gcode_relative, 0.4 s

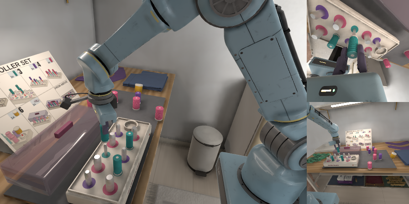R 578 5 178, 0 0 -100, 64 -77 0, 23. Base. Camera 364 413 523, 13 -86 -50, -98 -19 7

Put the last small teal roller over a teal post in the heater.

G91 G1 X0.8 Y1.8 Z-7.1 A-0.7 B-0.1 C0.0 S1.0
